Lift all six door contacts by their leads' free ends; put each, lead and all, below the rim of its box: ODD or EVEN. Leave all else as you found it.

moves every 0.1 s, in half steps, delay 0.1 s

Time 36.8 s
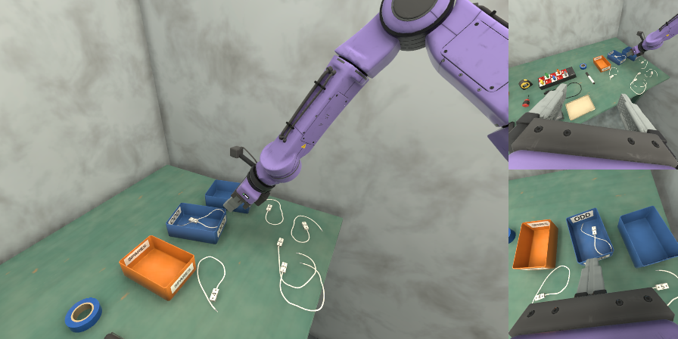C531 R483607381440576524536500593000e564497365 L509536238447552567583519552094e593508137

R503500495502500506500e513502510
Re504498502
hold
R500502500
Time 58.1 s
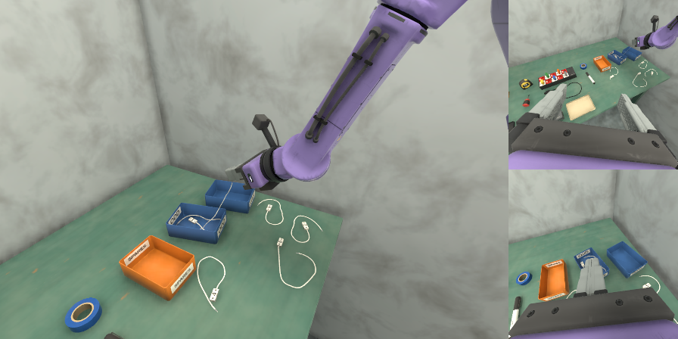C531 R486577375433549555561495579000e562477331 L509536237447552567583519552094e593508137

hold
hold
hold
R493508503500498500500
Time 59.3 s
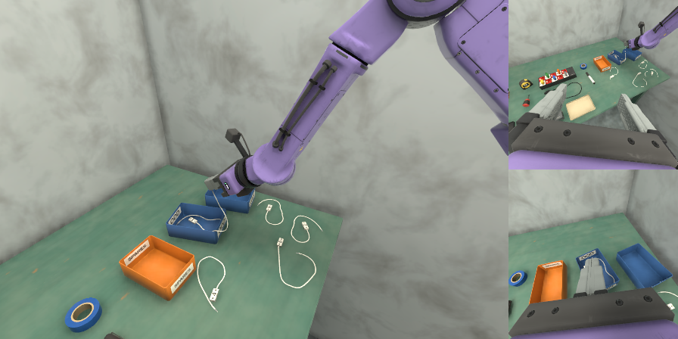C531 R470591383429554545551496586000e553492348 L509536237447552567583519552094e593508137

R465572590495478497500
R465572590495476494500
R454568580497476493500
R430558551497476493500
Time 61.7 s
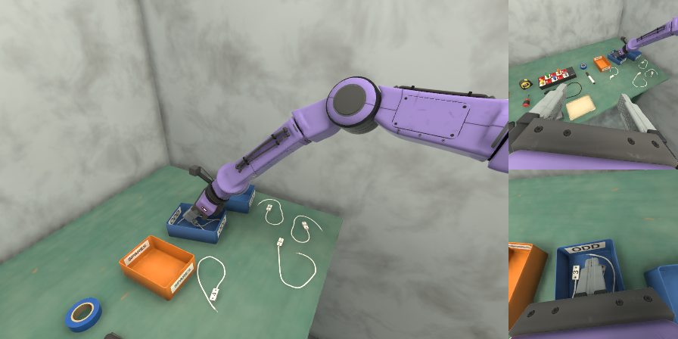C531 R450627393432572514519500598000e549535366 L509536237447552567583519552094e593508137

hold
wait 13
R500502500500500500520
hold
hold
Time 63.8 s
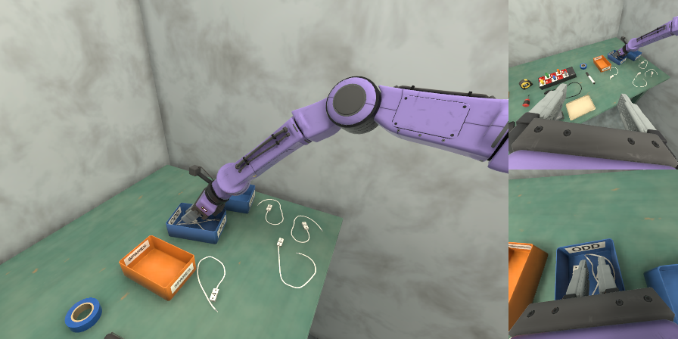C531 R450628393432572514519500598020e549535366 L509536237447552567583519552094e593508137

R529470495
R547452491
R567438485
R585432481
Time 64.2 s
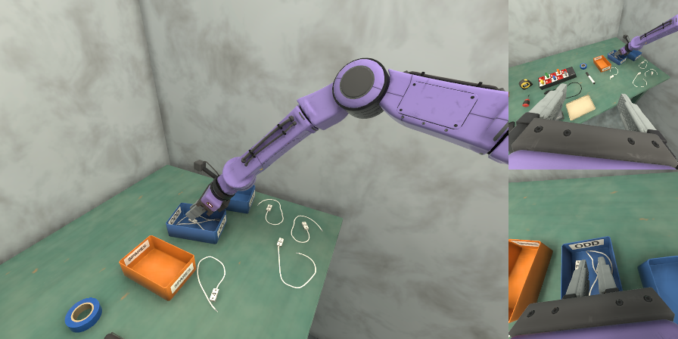C531 R455621392432572514519500598020e551528368 L509536238447552567583519552094e593508137

R598440475
R605450472
R604464470
R597470471
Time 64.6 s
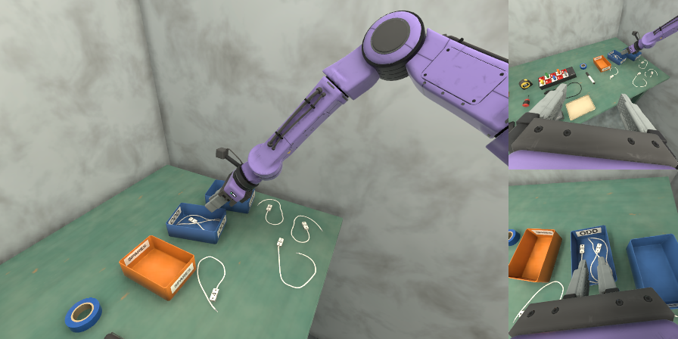C531 R470612388431571514519500598020e562510372 L509536237447552567583519552094e593508137

R578480476
R555486482e533460494
R531494491
hold
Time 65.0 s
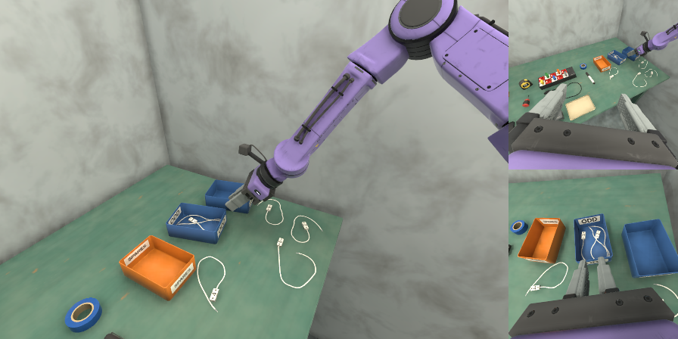C531 R485607384432572514519500598020e572501373 L509536237447552567583519552094e593508137

hold
hold
hold
R509502495503502497500
R520502489506506495500
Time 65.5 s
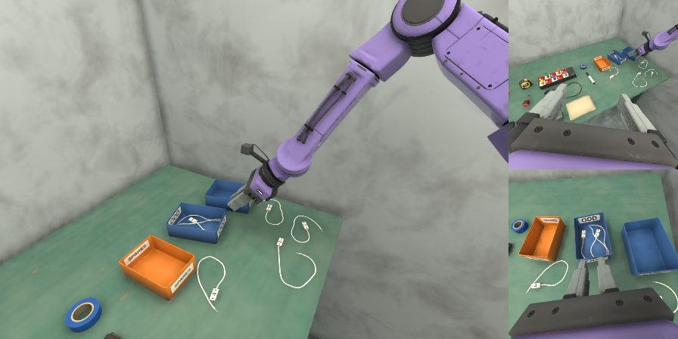C531 R486606384432572514519500598020e573500372 L509536237447552567583519552094e593508137

R541502480512510490500
R559500471517516486500
R576500464522520480500
R588502460523522474500
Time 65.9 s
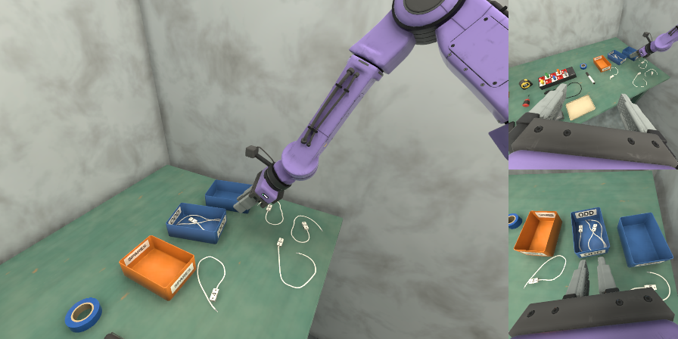C531 R492606381436574521524493597020e568493365 L509536238447552567583519552094e593508137

R595504459522524470500e434446345
R600504458519524469500e444460337
R603504458515524467500
R607504458512524464500
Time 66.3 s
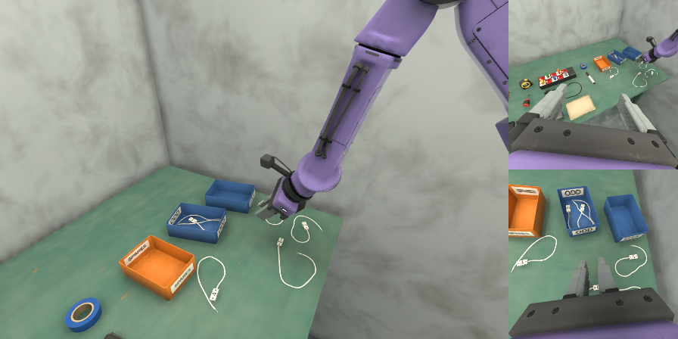C531 R508606374452579539535476591020e557484341 L509536237447552567583519552094e593508137

R609506456508524462500
R610514455503524462500
R606538456498522466500
R597562461496520470500
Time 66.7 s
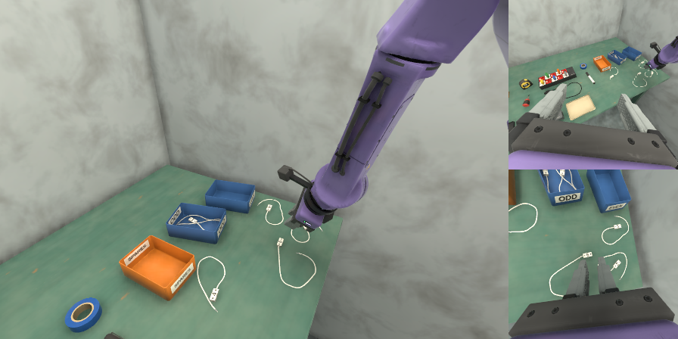C531 R524606368473583548540464584020e553483314 L509536237447552567583519552094e593508137

R580580469493518475500
R564580477494514479500
R543566483494510487500
R530544489495506491500
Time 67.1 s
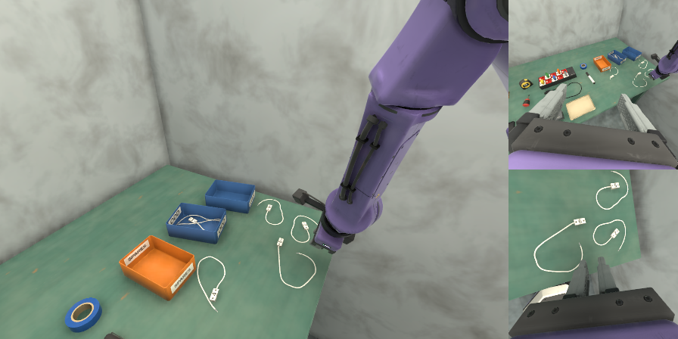C531 R541618361495587548543458580020e545492307 L509536237447552567583519552094e593508137

R515522493
R507510497
hold
hold
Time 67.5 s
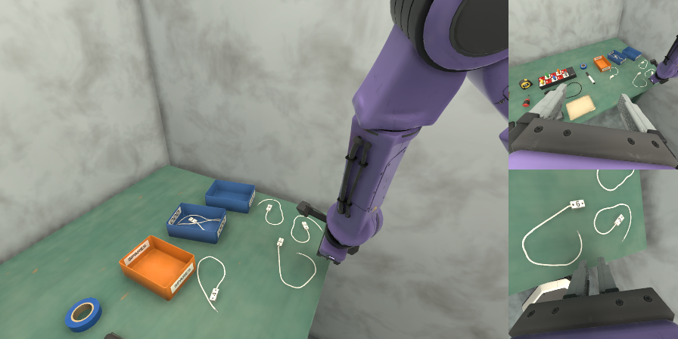C531 R545623359500588547544458580020e542496308 L509536237447552567583519552094e593508137

hold
R493506503494500499500
R485512507487500500500
R473522514474500500500
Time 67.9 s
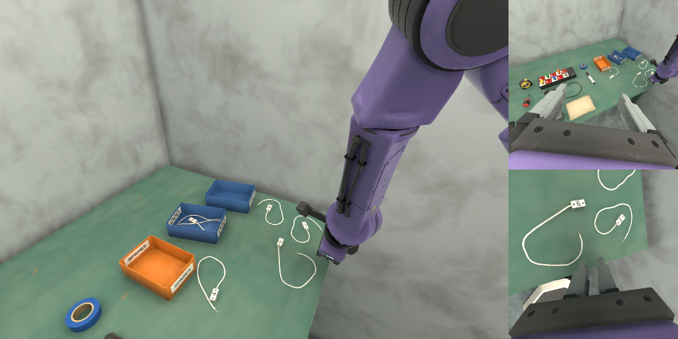C531 R544624359500589545543459580020e542496309 L509536237447552567583519552094e593508137

R462528520464500500500
R455532524456500499500
R455534524454500501500
R462534520457500501500
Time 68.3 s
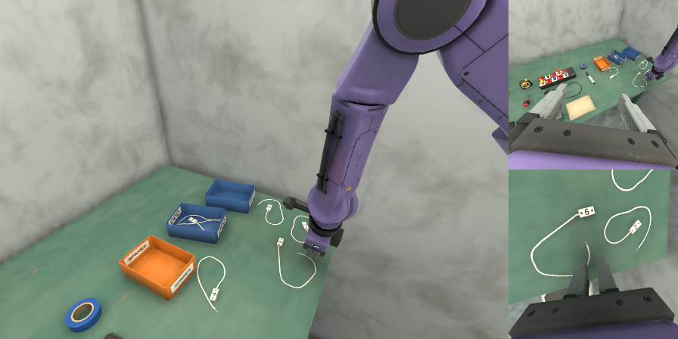C531 R538628362500597525543477587020e543495325 L509536238447552567583519552094e593508136

R473532514463500502500
R483528508472500500500
R493526503480500501500
R498518501487500500500
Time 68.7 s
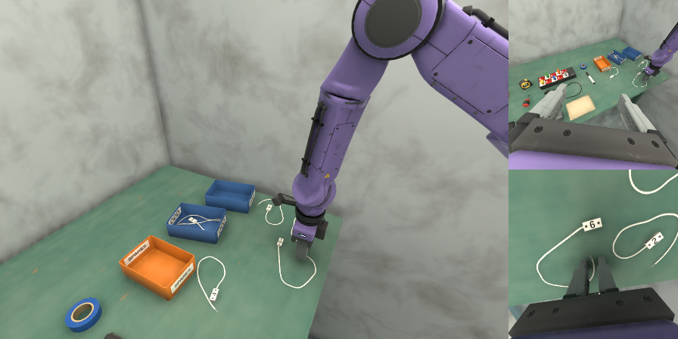C531 R533634365500600504543496590020e545498342 L509536238447552567583519552094e593508137

hold
hold
hold
hold
R502506499500500500497
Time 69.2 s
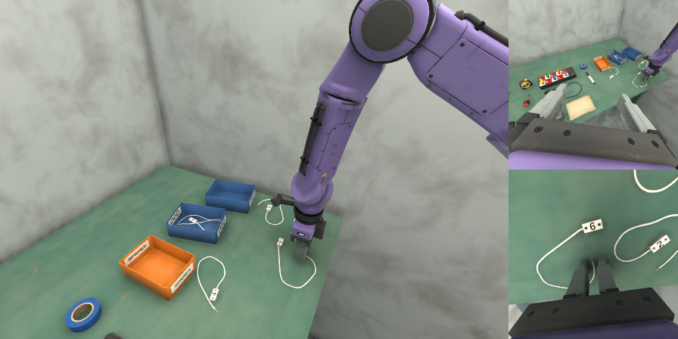C531 R533635365500600500543500590020e546500346 L509536237447552567583519552094e593508137

R502506499500500500497
R500506500501500502497
hold
R500506500500500500497
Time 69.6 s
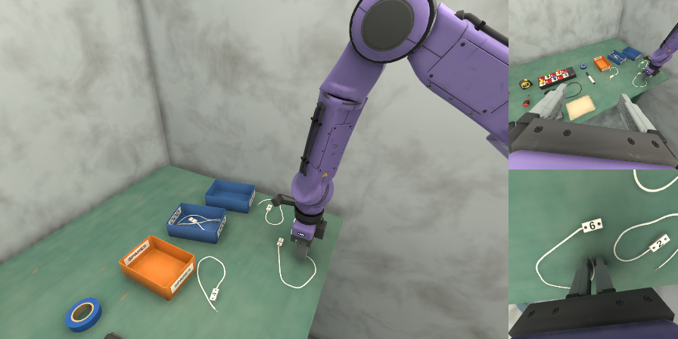C531 R533635365500600500543500590014e546500346 L509536237447552567583519552094e593508137

hold
R500506500500500500497
hold
R500504500500500500497
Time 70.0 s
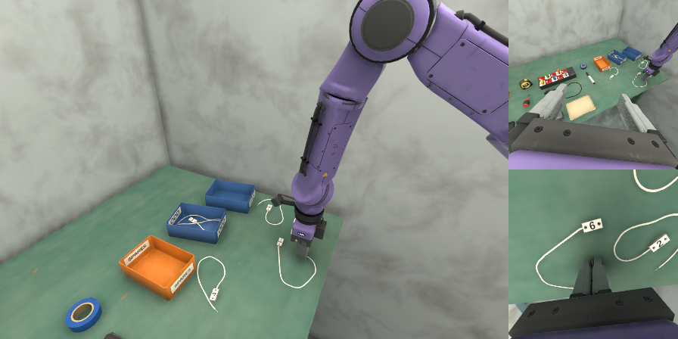C531 R533635365500600500543500590007e546500346 L509536237447552567583519552094e593508137

hold
hold
hold
R498506501
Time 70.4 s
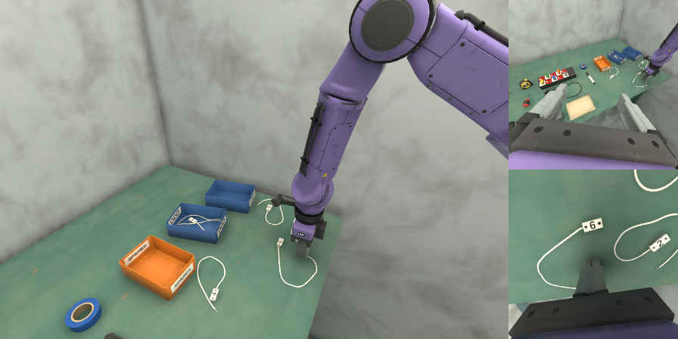C531 R533635365500600500543500590001e546500346 L509536237447552567583519552094e593508137

hold
hold
hold
R498498501506504501500
R498490501514510502500
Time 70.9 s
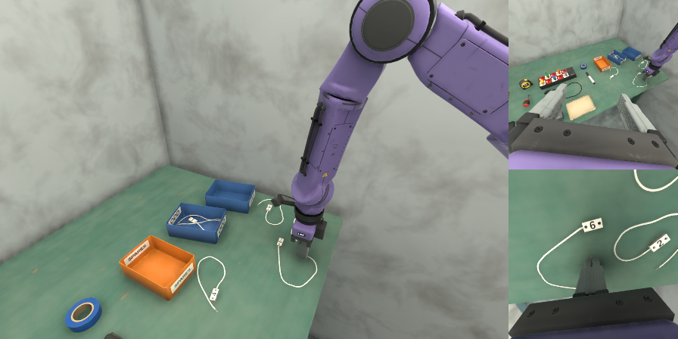C531 R533635365500600500543500590001e546500346 L509536237447552567583519552094e593508137

R497476503524516504500
R498464501532520505500
R500458503535524508500
R500458503537524511500
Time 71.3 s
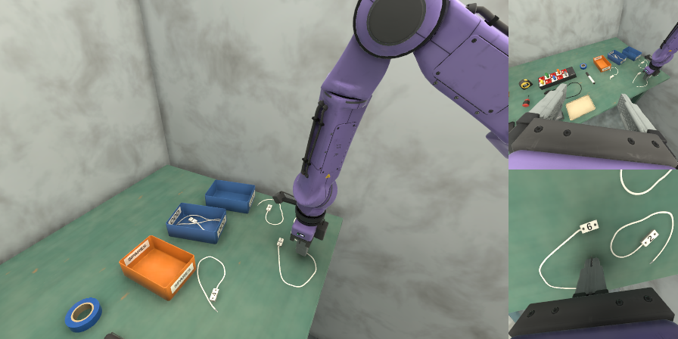C531 R533632365499600509549493587001e545497338 L509536238447552567583519552094e593508137

R500460503535524515500
R501460504535522518500
R502458506535522521500e518470465
R501458504533522522500
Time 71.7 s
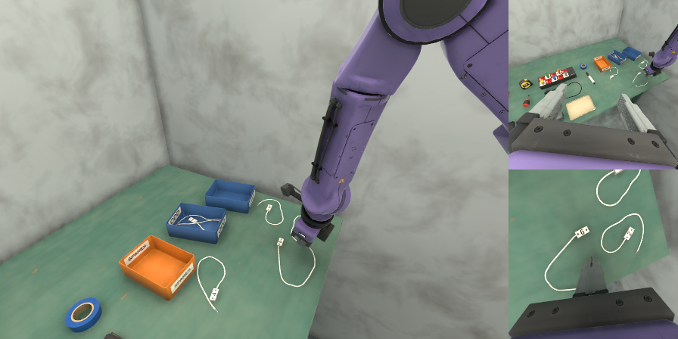C531 R533623366494594533563478574001e545492326 L509536237447552567583519552094e593508137

R501456504531520526500e522472492
R498456504530520527500e524474501
R493448508527524527500
R490438513523528522500
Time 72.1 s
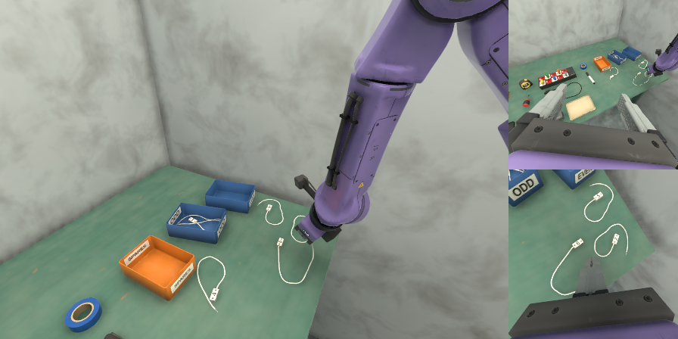C531 R533615366485584552576476561001e548487324 L509536237447552567583519552094e593508137

R481422521521534516500
R473412524517538512500
R467406526515542509500e547460450
R469406528512544506500
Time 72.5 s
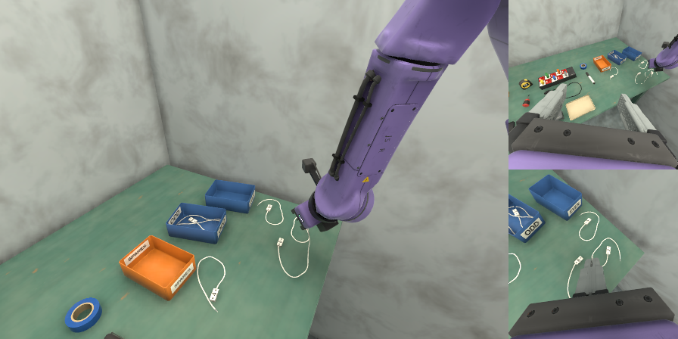C531 R530602370487575565588479542001e554482317 L509536237447552567583519552094e593508137

R467404529511544504500
R470406529511544501500
R470410527511542501500
R473418524511540501500
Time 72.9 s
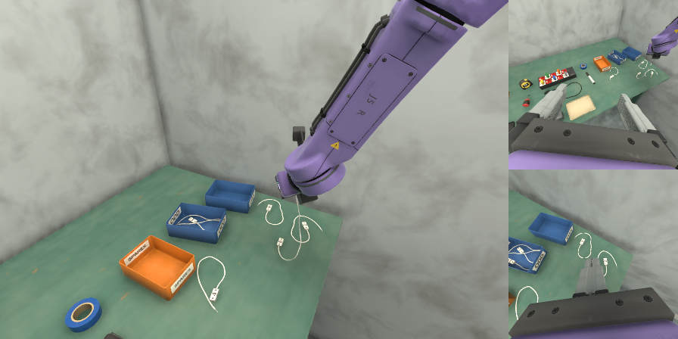C531 R524585374503570572597480516001e561476316 L509536237447552567583519552094e593508137

R478438518508530501500
R484458513506522501500
R492480506
R497492505
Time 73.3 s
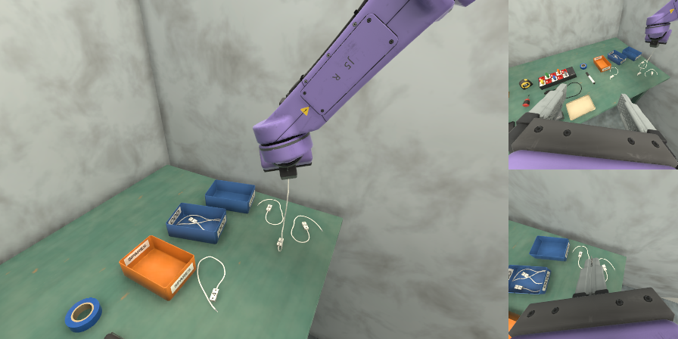C531 R520572378517566573598480496001e563475317 L509536237447552567583519552094e593508137

hold
hold
hold
hold
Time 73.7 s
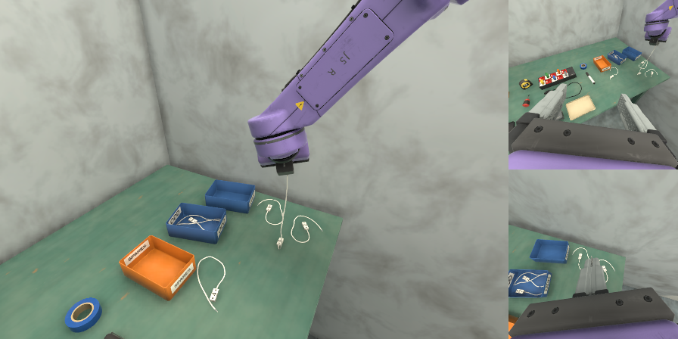C531 R519571378518566573598480493001e563475317 L509536237447552567583519552094e593508137

hold
hold
hold
hold
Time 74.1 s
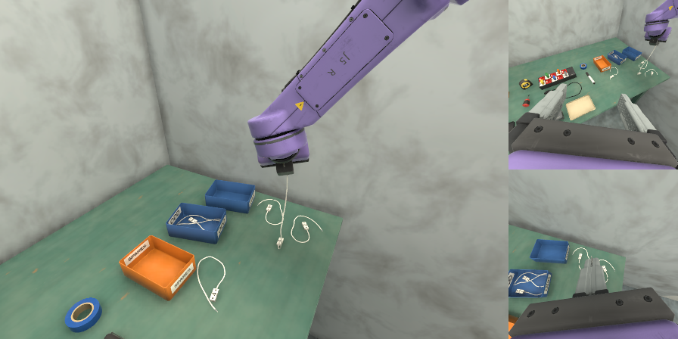C531 R519571378518566573598480493001e563475317 L509536237447552567583519552094e593508137

R500496500502500499500
R500484500503498500500
R500458500504496499500
R501432502506496501500
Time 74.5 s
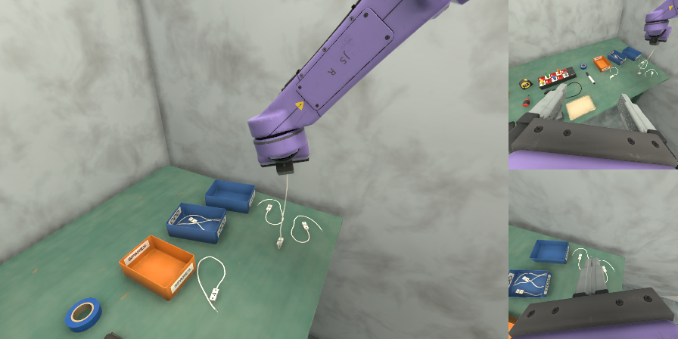C531 R519570378518565574598480494001e563475317 L509536237447552567583519552094e593508137

R498406507508494501500e554472475
R490392516511492501500e556474473
R480384529513492500500e546480478
R469388541513490500500e534486488
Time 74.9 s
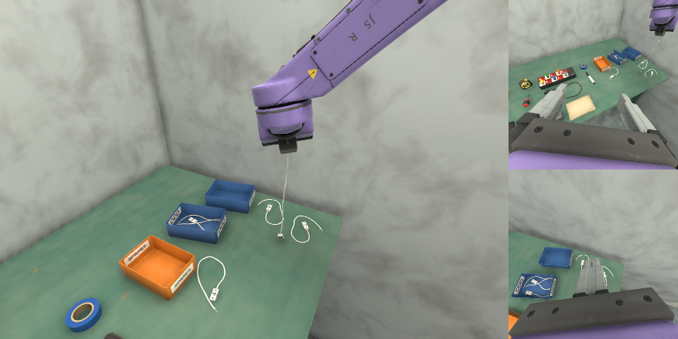C531 R519558379516563576598481496001e572470313 L509536237447552567583519552094e593508137

R462412549514490502500
R457440555515488503500
R449472564517486502500
R439488577517486502500
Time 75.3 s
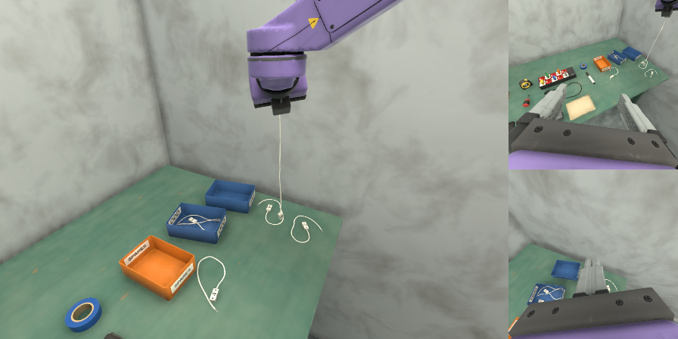C531 R513539387510556582598482501001e575469313 L509536237447552567583519552094e593508137

R429500588515486503500
R424502594515488506500
R423504595515486506500
R423504590515486506500
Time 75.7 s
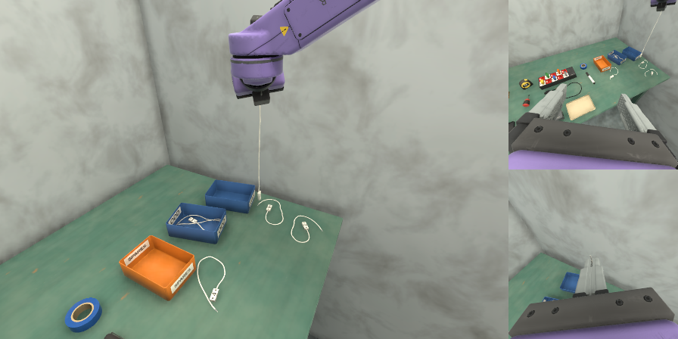C531 R501537401502548588598483507001e566473319 L509536237447552567583519552094e593508136

R428508576515484506500e449540533
R431518564513482510500
R430548554506476513500
R426576549498472517500
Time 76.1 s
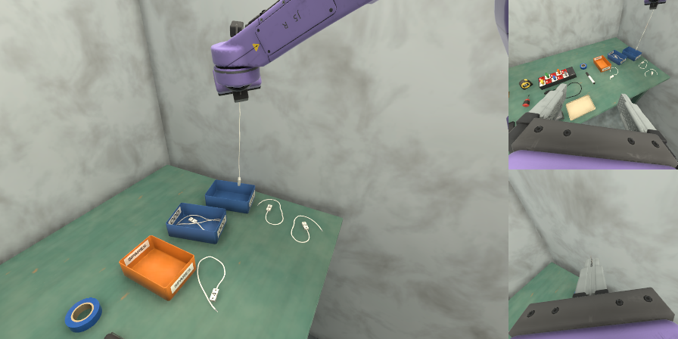C531 R490537414495541591598485512001e557480326 L509536238447552567583519552094e593508137

R425594540494468518500
R423590531491468518500
R424566517488474514500
R424540507489478512500e481536533
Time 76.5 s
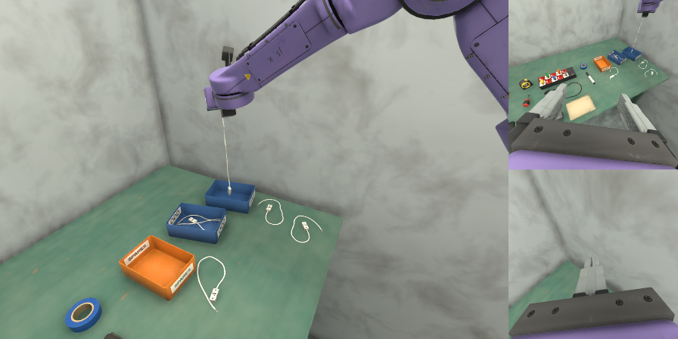C531 R475551423475541588595495530001e550488334 L509536238447552567583519552094e593508137

R423520500492482509500e483536529
R423516500493484508500
R436514497493486508500
R452516498492486509500
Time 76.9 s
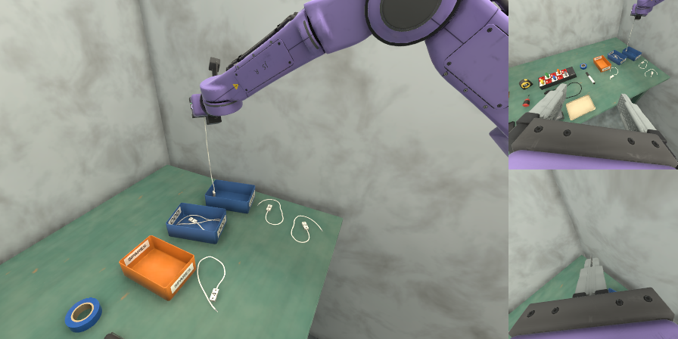C531 R462556424463543582591502541001e547495340 L509536237447552567583519552094e593508137

R463524496492486506500
R466532496494488505500
R469530497
R478524498
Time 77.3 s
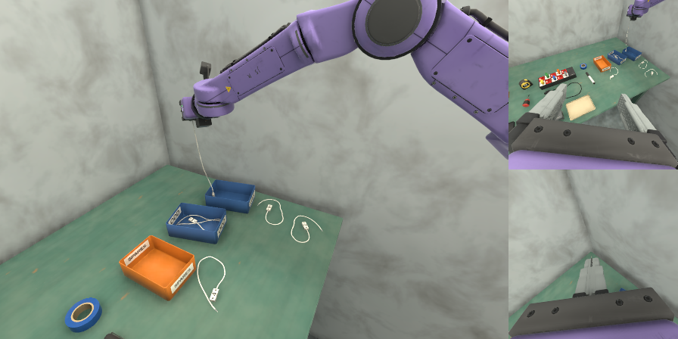C531 R455558424456545578588507546001e545500344 L509536238447552567583519552094e593508137

R490514498
R503506497
R509502498
hold
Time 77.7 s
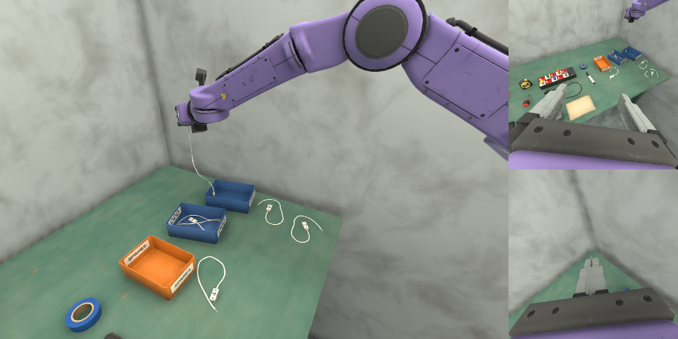C531 R452562423454545576587508548001e544502345 L509536237447552567583519552094e593508137

hold
hold
hold
hold
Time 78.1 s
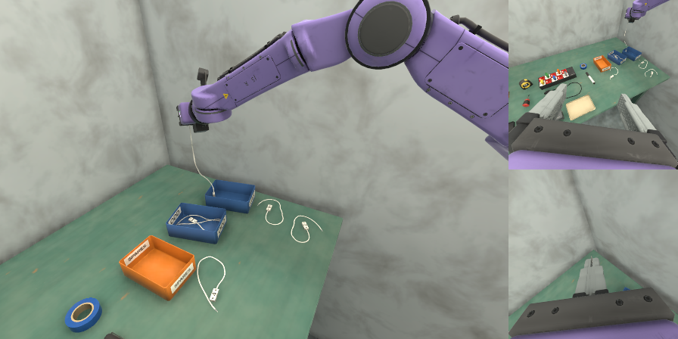C531 R452562423454545576587508548001e544502344 L509536237447552567583519552094e593508137

R513504494500498500500
R528508490499496498500
R554516485498494494500
R579524477498494491500
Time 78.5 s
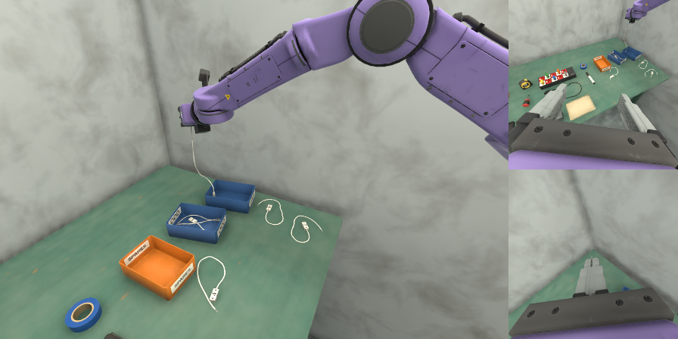C531 R453562423453545576587508549001e545500343 L509536237447552567583519552094e593508137

R603532471498494488500
R617536467498492488500
R624538469498492488500e562436501
R626538468497490487500
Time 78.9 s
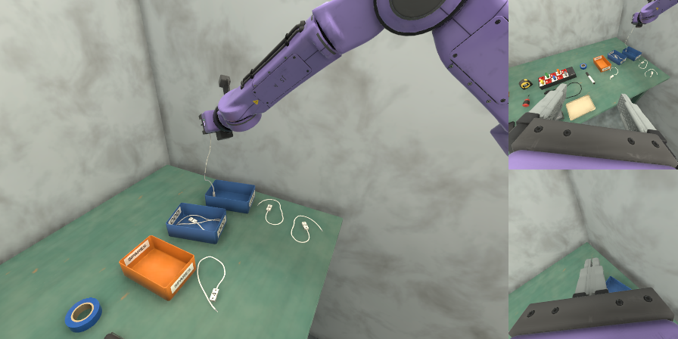C531 R469567418452549573585503553001e551490340 L509536237447552567583519552094e593508137

R625540467497490487500
R622540466497490487500
R615538467498490488500
R604536470498492488500e561472518
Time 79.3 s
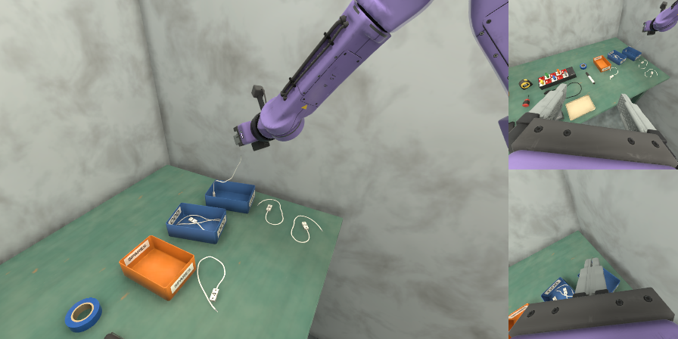C531 R489572413452553570582499558001e564481344 L509536238447552567583519552094e593508137

R579528477498494491500e545480508
R554520485499496493500
R528512493
hold
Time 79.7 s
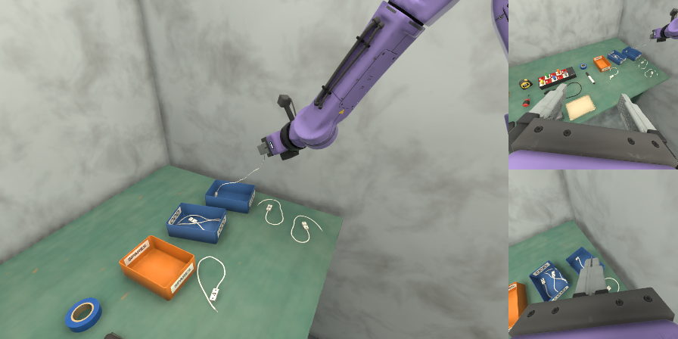C531 R506578408452557567578494562001e573477348 L509536237447552567583519552094e593508137

hold
hold
hold
hold
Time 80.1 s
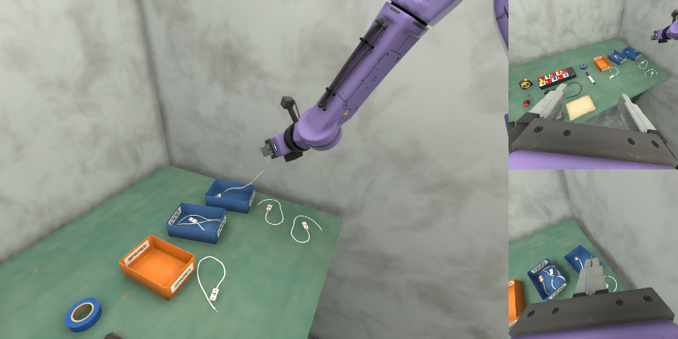C531 R508578408452557567578493562001e573477348 L509536237447552567583519552094e593508137

hold
hold
hold
hold
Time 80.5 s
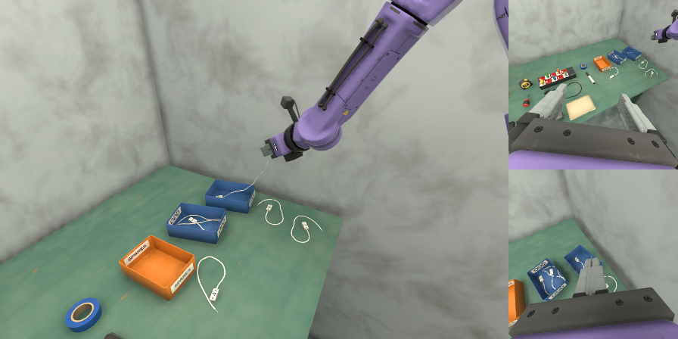C531 R508578408452557567578493562001e573477348 L509536237447552567583519552094e593508137

hold
hold
hold
hold
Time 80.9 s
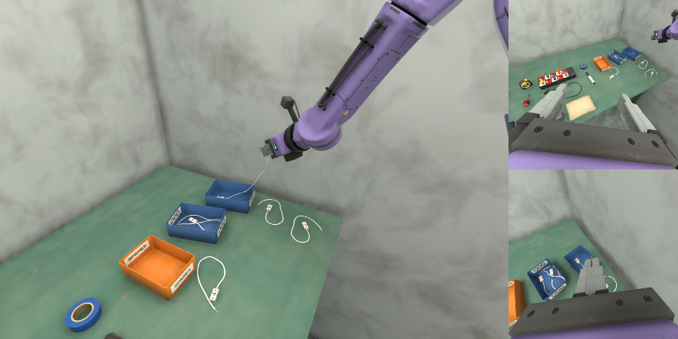C531 R508578408452557567578493562001e573477348 L509536237447552567583519552094e593508137

hold
hold
hold
hold
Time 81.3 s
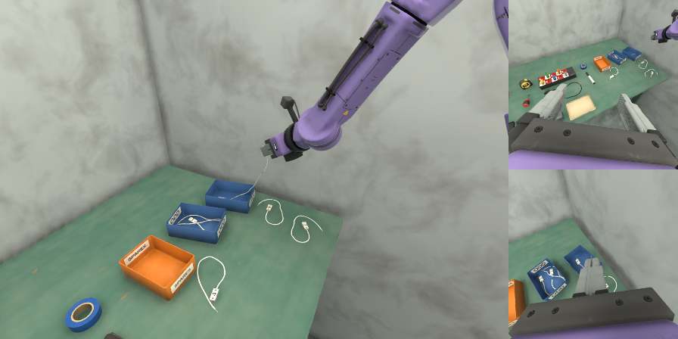C531 R508578408452557567578493562001e573477348 L509536237447552567583519552094e593508137

hold
hold
hold
hold
